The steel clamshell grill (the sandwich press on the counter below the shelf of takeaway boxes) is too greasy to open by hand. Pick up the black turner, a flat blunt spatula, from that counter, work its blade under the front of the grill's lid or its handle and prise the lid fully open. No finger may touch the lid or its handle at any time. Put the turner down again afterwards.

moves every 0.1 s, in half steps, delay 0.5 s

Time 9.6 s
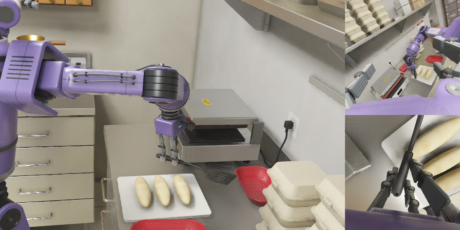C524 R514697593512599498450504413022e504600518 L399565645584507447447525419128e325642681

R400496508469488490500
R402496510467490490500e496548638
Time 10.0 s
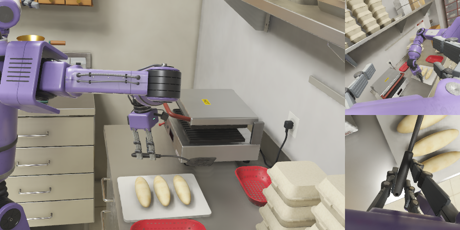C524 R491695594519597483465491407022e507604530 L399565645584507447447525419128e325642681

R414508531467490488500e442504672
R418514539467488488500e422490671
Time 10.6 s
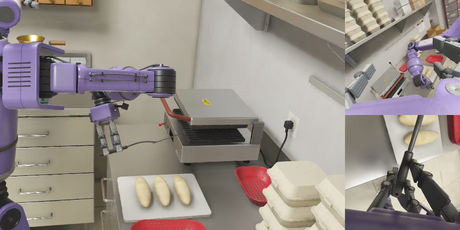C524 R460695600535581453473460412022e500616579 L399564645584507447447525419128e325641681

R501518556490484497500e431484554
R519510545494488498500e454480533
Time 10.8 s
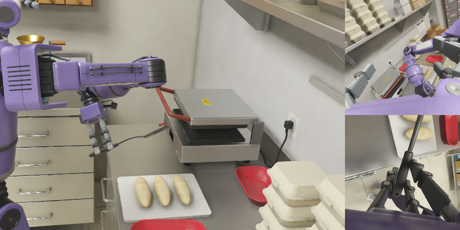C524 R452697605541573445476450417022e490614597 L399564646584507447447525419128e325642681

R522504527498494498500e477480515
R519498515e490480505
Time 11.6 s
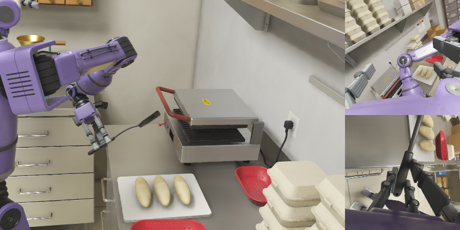C524 R451703623553561442486439422022e466608620 L399565645584507447447525419128e325642681

R522494507
R522492507
R520488505
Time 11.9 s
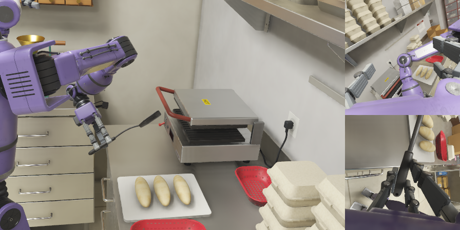C524 R451703623553561442486439422022e466608620 L399565646584507447447525419128e325642681

R518482505
R514474503
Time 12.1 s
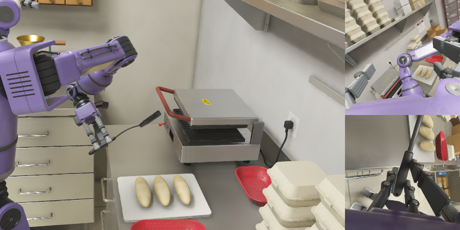C524 R452702623553561442486439422022e467607619 L399565646584507447447525419128e325642681

R516462505500498496500
R518454505
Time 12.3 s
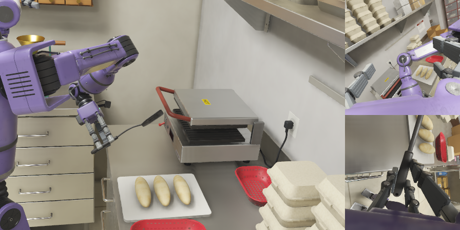C524 R454702623553561442486439422022e468607618 L399565645584507447447525419128e325642681

R520446505
R524438507e507446486
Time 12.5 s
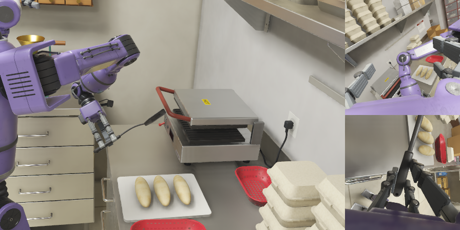C524 R456701624553562442486438422022e469605618 L399565646584507447447525419128e325642681

R526434506e497430488
R531430508498498498500e499430484
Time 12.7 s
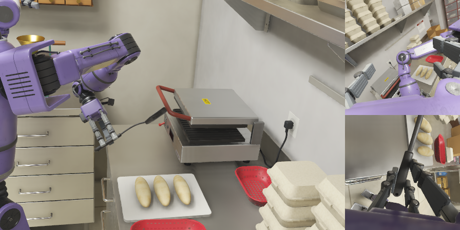C524 R457697624553562442485439422022e470602617 L398564645584507447447525419128e325642681

R533430508e509442477
R535430508498498500500e512450473
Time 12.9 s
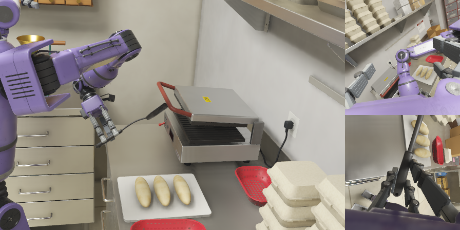C524 R458692624554561442485439422022e471598616 L399564645584507447447525419128e325642681

R537432508e510450471
R539432510e498440474
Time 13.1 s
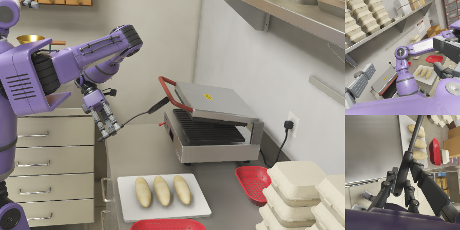C524 R460686625554561442485439422022e471591614 L398564645584507447447525419128e325642681

R541434510e494440474
R543434511e502452472
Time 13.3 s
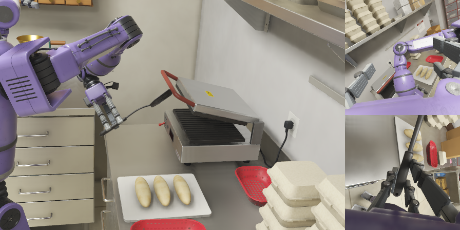C524 R462678625554561442484440422022e471584612 L398565645584507447447525419128e325642681

R545436511498498502500e508462469
R547438511
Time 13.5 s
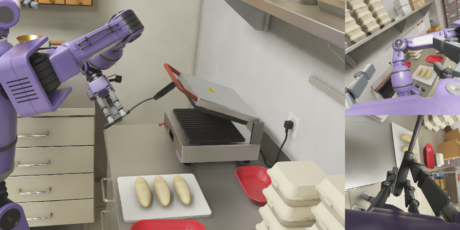C524 R465671626554561442485440422022e473579609 L399564645584507447447525419128e325642681

R547438511498498502500
R547440511496498502500
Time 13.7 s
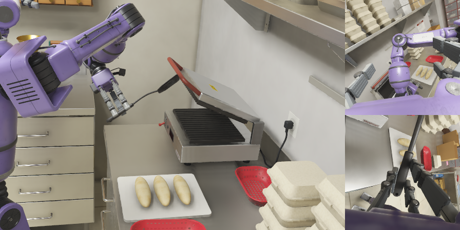C524 R469664627554561442485439422022e472572606 L399565645584507447447525419128e325642681

R549440513496498502500
R553442515498498502500e495466478
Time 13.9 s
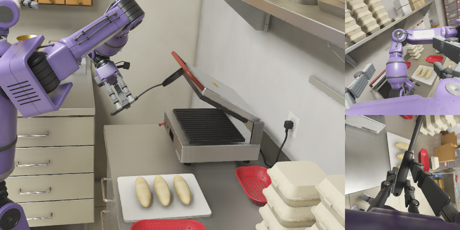C524 R473657628553562442485439422022e473568603 L398565645584507447447525419128e325642681

R555444515498498502500e487464483
R553446513498498504500e497478482
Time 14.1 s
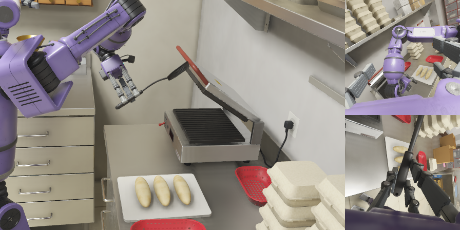C524 R478650628553562442486439422022e474565599 L399565645584507447447525419128e325642681

R555448513498498504500e503488484
R559452513498498502500
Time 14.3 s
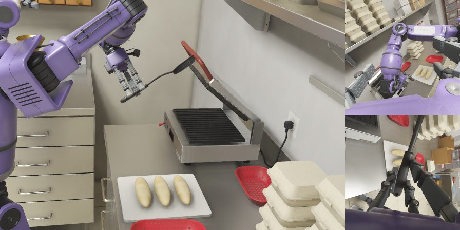C524 R482644629552562441487438423022e475563596 L399565645584507447447525419128e325642681

R559452515498498502500
R557456515498498504500
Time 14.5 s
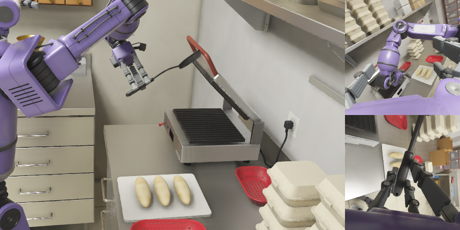C524 R488638631551563441487438423022e474559594 L399565645584507447447525419128e325642681

R553460513496498504500
R541472510
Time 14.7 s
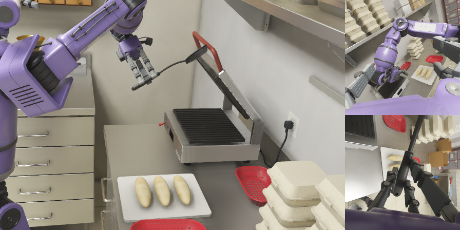C524 R493632632550564441489437423022e474557592 L398564645584507447447525419128e325642681

R524482507
R512490503500498500500
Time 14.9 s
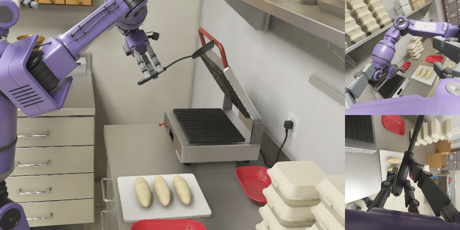C524 R499627633549564441490437423022e475557591 L399565645584507447447525419128e325642681

hold
hold
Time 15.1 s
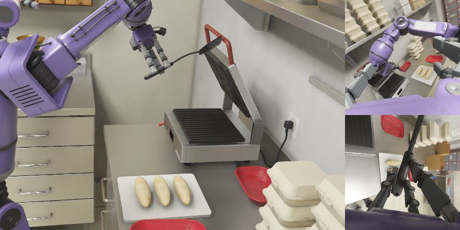C524 R505622634547565440491436424022e476557591 L399565645584507447447525419128e325642681

R502500502
hold
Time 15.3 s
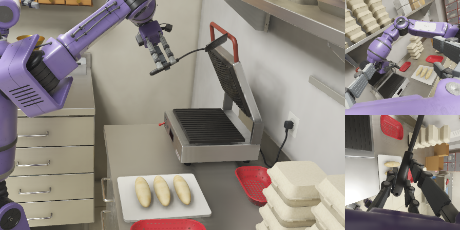C524 R509619635547565440492435424022e476558591 L399565645584507447447525419128e325642681

R506498504
R510494503
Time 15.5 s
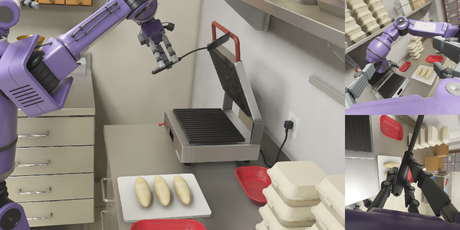C524 R509619635546565440493436424022e476557591 L399565645584507447447525419128e325642681

R512492503
R512494503
R510494503498500498500
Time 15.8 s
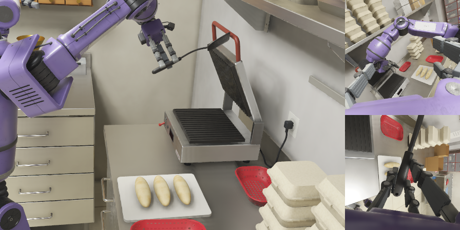C524 R509619635546565440493436424022e476557591 L399565645584507447447525419128e325642681

R510494503498500500500
R510494503
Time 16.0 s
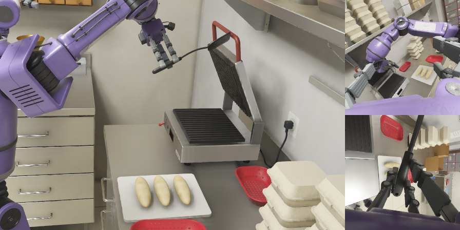C524 R510618635546565440493436424022e476558591 L399565645584507447447525419128e325642681

R502502500
hold
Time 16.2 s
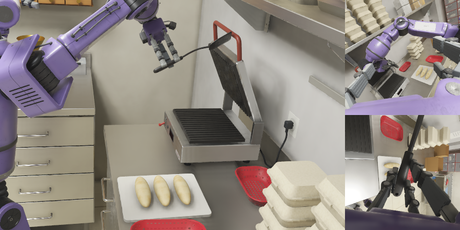C524 R511617636546566440493436424022e476558591 L399565645584507447447525419128e325642681

hold
hold
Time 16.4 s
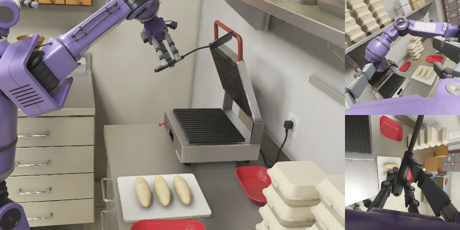C524 R512617636545565439493435425022e476558591 L399565645584507447447525419128e325642681

R500498502
hold
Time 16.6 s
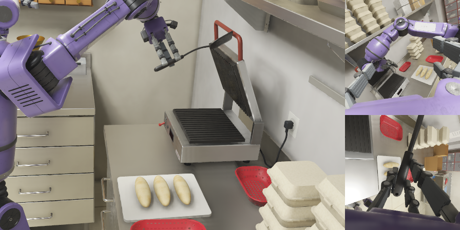C524 R511617636545565439493435424022e476558591 L398564645584507447447525419128e325642681

R500500500
R492502496
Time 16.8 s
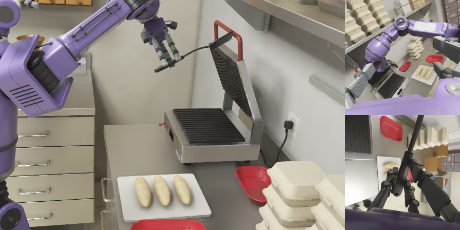C524 R512617636546565440493435424022e476558591 L399565645584507447447525419128e325642681

R481508491502500498500
R473518476510502497500
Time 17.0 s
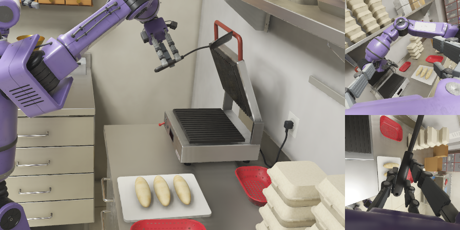C524 R512617636546565440493435424022e476558591 L399565645584507447447525419128e325642681

R472528460516506497500
R485538443524512499500
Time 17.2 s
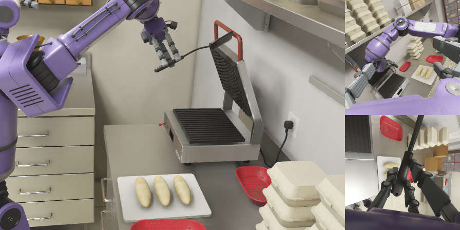C524 R512617636546565440493435424022e476558591 L399565645584507447447525419128e325642681

R500546436530514500500
R512548437534516500500
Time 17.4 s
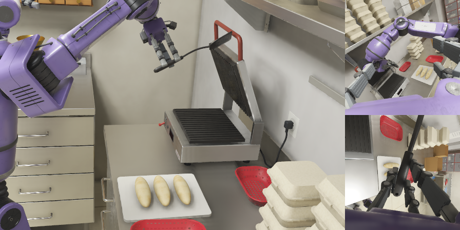C524 R510618635546565440493435424022e476557590 L399565646584507447447525419128e325642681

R519550441534516502500
R521552447534516504500
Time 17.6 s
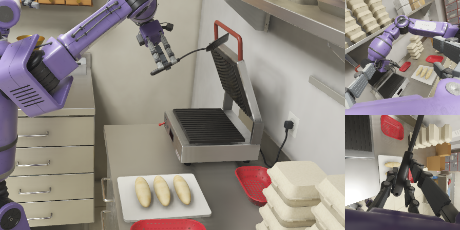C524 R506621631547568443490440420022e478555585 L399565646584507447447525419128e325642681

R523554453534514504500
R524556461533514508500e538542406
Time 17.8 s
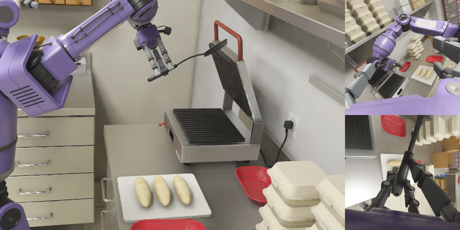C524 R506626624544574449486450415022e483554575 L399565646584507447447525419128e325642681

R524560467531514512500e535550410
R526564472531514514500
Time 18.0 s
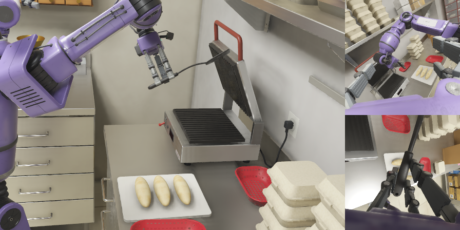C524 R508632617541580457480462410022e488555564 L399565645584507447447525419128e325642681

R529564478531514514500
R529566482529514516500
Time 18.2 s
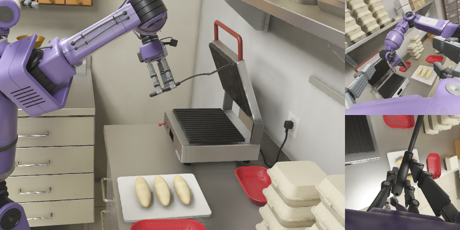C524 R511638612538586466476474407022e492558553 L399565646584507447447525419128e325642681

R533568488527516516500
R539570490525520517500
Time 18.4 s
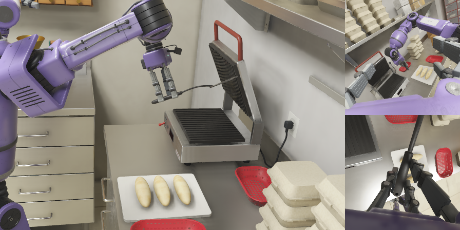C524 R513645608532591475471484406022e496564543 L399565645584507447447525419128e325642681

R544572491523524517500
R550568491519528515500
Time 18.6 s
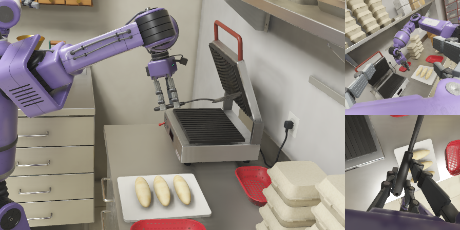C524 R516652605526595485467494406022e498569534 L399565645584507447447525419128e325642681

R556564491513530513500
R560558490509532512500
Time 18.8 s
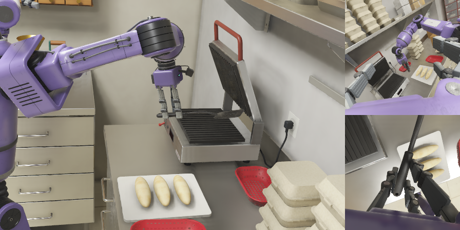C524 R520660604519598494461501408022e499573528 L399565645584507447447525419128e325642681

R561552488506534508500
R561548486502536504500
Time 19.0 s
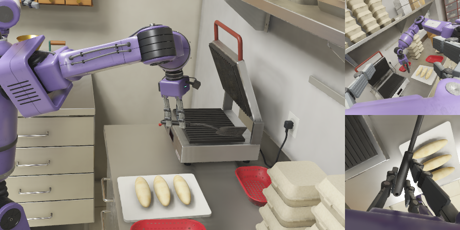C524 R525668603512599501452507412022e500577525 L399565645584507447447525419128e325642681

R559548486498536504500
R559550486496536502500
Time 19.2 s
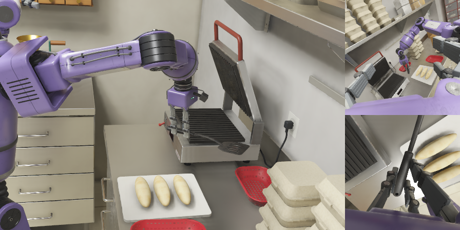C524 R531676601506600506442508419022e501580526 L399565645584507447447525419128e325642681

R561554486496536502500
R561560486494536502500
